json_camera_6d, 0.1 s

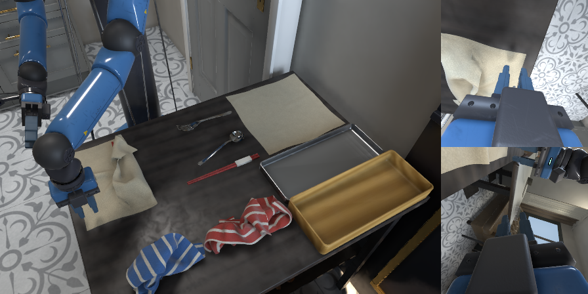R -504 -16 905, 21 88 -42, 43 -47 -77, 22. L -333 154 850, 0 65 76, -89 35 -30, 22. Base. Camera 790, -1 -65 -76
{"right": {"position": [-0.504, -0.016, 0.905], "rotation": [0.878, 0.015, 0.478, 0.427, -0.473, -0.771], "gripper": 0.022}, "left": {"position": [-0.333, 0.154, 0.850], "rotation": [0.461, 0.669, -0.583, -0.888, 0.351, -0.299], "gripper": 0.022}, "base": [0.000, 0.000, 0.000]}

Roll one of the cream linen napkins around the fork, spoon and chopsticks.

{"right": {"position": [-0.490, 0.001, 0.905], "rotation": [0.973, -0.131, 0.188, 0.137, -0.326, -0.935], "gripper": 0.022}, "left": {"position": [-0.333, 0.154, 0.850], "rotation": [0.461, 0.669, -0.583, -0.888, 0.351, -0.299], "gripper": 0.022}, "base": [0.000, 0.000, 0.000]}
